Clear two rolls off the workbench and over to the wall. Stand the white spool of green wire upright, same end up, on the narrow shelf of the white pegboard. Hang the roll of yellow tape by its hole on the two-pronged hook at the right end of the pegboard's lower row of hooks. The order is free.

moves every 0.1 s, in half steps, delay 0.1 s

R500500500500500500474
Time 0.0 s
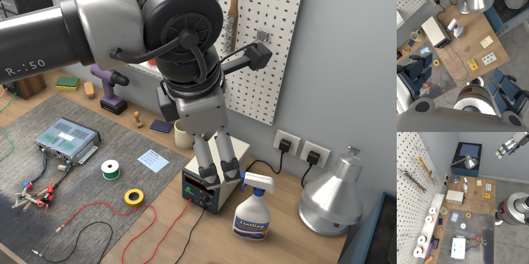C543 R508594346519594528521524405120e421555302

R496508509499498498500
R493518525498498494500
R487536550497494490500
R481550570497492488500
R475562585495490485500
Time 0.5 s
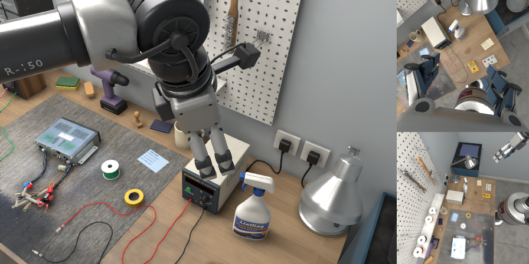C543 R507599352522594527525521406094e419555302

R472566589495490485500
R468570591497490484500
R468572589497488484500
R465574585499488484500
R462576584499488484500
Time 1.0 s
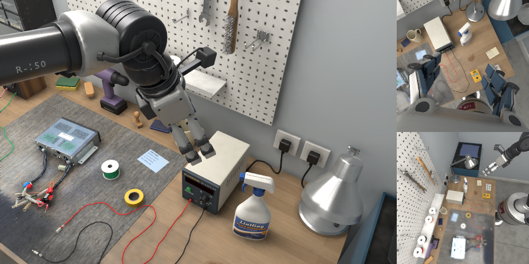C543 R500616373532591526535514407094e417555302

R459578581500488485500
R459578579500488485500
R456580578502486487500
R454582576502486487500
R452584572502486487500
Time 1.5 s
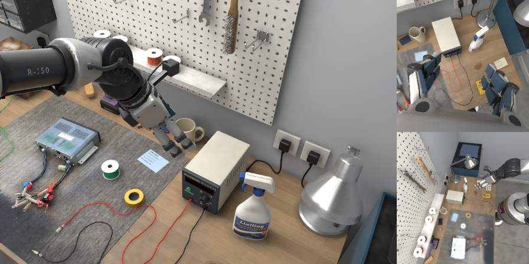C543 R490634392541586529546508412094e420555307

R450584571502486487500
R447584568503486489500
R446586564503486489500
R445586562505486490500
R443588561505484490500
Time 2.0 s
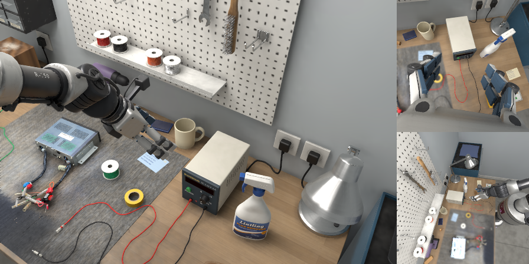C543 R478655409547581535556504417094e423557320

R439590555505484490500
R437590554506484492500
R436590550506484492500
R437590548506484492500
R436590544506484492500
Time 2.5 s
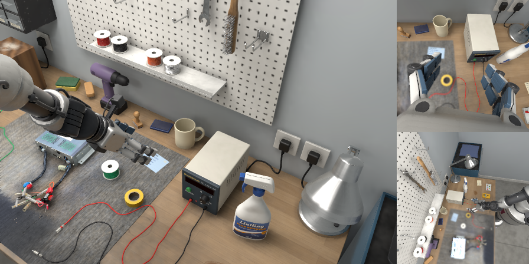C543 R463676422547576545567502425094e423564339

R434590544508484493500
R433588543508484493500
R433590543508484493500
R433590543508482493500
R434590544508482493500
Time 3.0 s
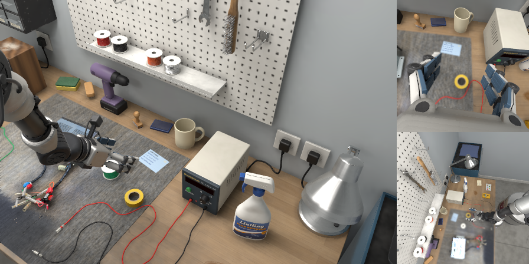C543 R446698432545570555576502435094e417577360

R434590544508484493500
R433590543508484493500
R435586540508484493500
R438582539507484494500
R451566533505488494500
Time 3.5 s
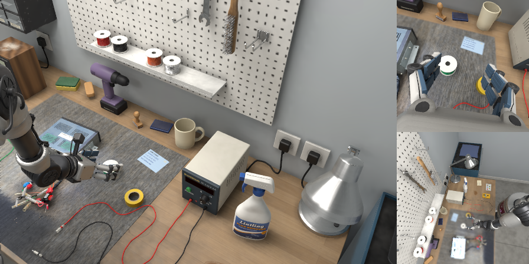C543 R430719442541564565584501446094e407597376

R466548525505490496500
R479528514
hold
hold
hold
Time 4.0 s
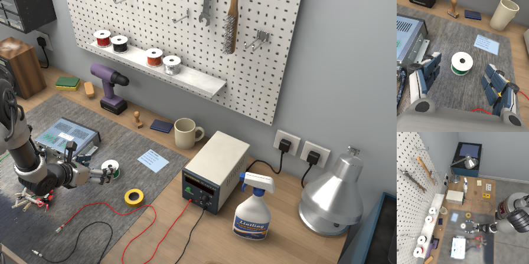C543 R424728446539561569587500451094e402609382

hold
R508512512
R514526527
R521538537
R523540541
R521536537
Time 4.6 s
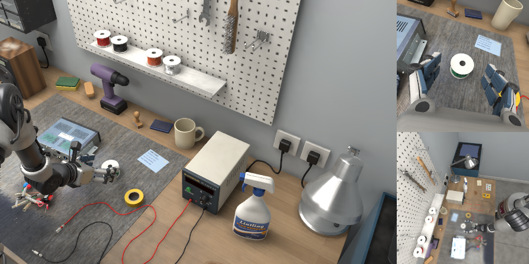C543 R426732451539562569587500451094e404614384

R517530530
R511516518
hold
hold
hold
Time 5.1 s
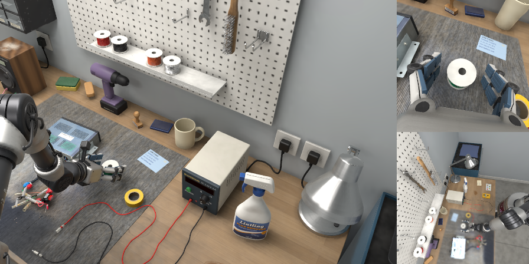C543 R430738457539561569587500451094e407621386

hold
R500500500500500500460
R500500500500500500460
R500500500500500500460
R500500500500500500460
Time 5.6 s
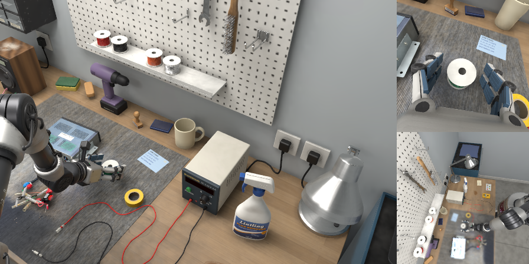C543 R430738457539561569587500451084e407621386

hold
hold
hold
hold
hold
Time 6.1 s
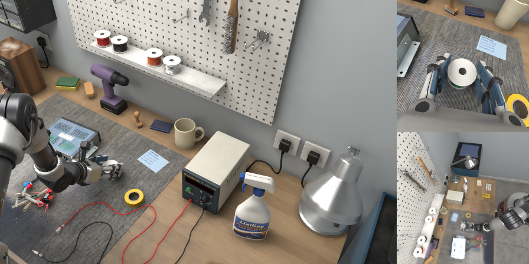C543 R430738457539561569587500451058e407621386

hold
R500490500
R500468500
R502436501
R509408502
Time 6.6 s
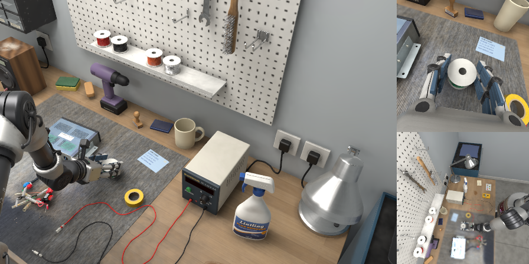C543 R430734457539561569587500451057e407619386

R518390505500502500500
R532384509500506500500
R543386512500508500500
R555388515500508500500
R559392516500508500500
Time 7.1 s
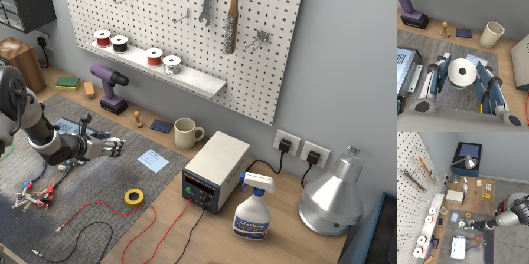C543 R436708458541562567585500448057e411598377

R566394518501508498500
R568398520501508498500
R571402521500508500500
R576404524500510500500
R579406527500510500500
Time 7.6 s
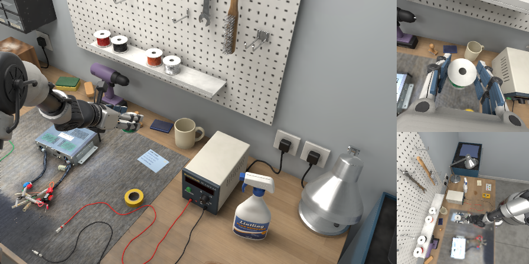C543 R453684463545562564582500442057e419584367

R581412528502508499500
R586416529502508499500
R592420529501508498500
R594428531499508498500
R595436533499508498500
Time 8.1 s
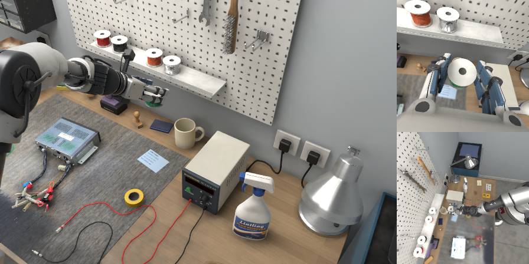C543 R473663470550561561577500436057e427580362

R593442533500506500500
R579454529502504499500
R561468522502504499500
R537480514
hold
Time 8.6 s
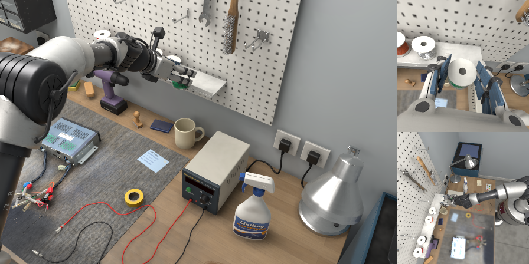C543 R493652476553562559574500433057e435585365

R504496501
hold
hold
R511504518
R523508537
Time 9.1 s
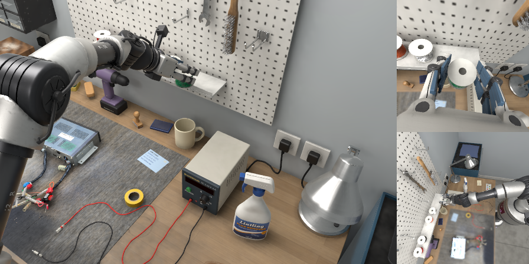C543 R494651477553561559574500433057e436586365

R541516561498500501500
R549520573
R546530570
R535538556
R522538533
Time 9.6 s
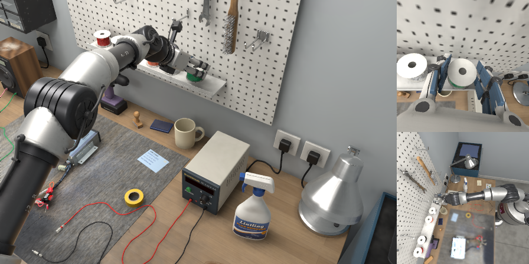C543 R503657492553563558574500433057e442605376

R511530516
R503518503
hold
hold
R500502500
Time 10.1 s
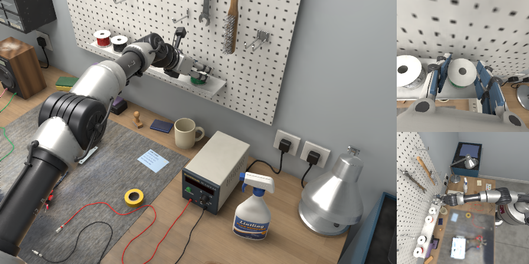C543 R505662495553562558574500433057e444616380

hold
hold
R500502500500500500529
hold
hold
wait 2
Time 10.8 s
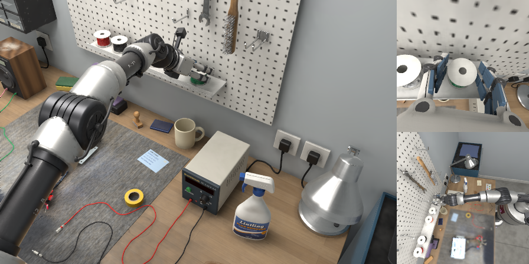C543 R505662495553562558574500433071e444616380

hold
hold
hold
R494496493
R482490480
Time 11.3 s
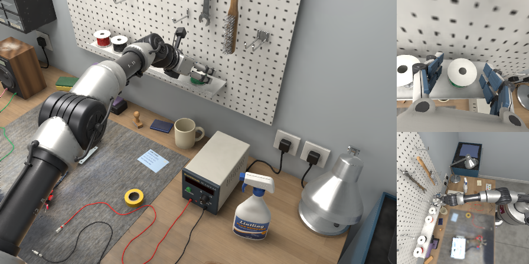C543 R505662495553562558574500433086e444616380

R463480461
R445474439
R432478424498500501500
R425490416495500504500
R427512413493502506500
